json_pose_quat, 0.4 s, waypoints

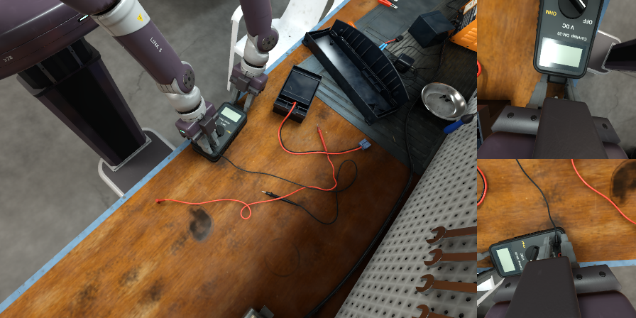R 438 114 62, 36 3 -93, 9 -100 0, 20. L 395 289 23, 5 -34 -94, -99 -15 0, 36. Camera 672 -90 693, -22 33 -92, 74 66 6
{"right": {"position": [0.438, 0.114, 0.062], "rotation": [0.007, -0.982, -0.043, -0.186], "gripper": 0.020}, "left": {"position": [0.395, 0.289, 0.023], "rotation": [0.114, 0.747, -0.641, 0.131], "gripper": 0.036}}

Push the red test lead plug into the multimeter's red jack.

{"right": {"position": [0.436, 0.110, 0.086], "rotation": [0.007, -0.981, -0.048, -0.186], "gripper": 0.036}, "left": {"position": [0.395, 0.290, 0.023], "rotation": [0.115, 0.747, -0.641, 0.132], "gripper": 0.000}}
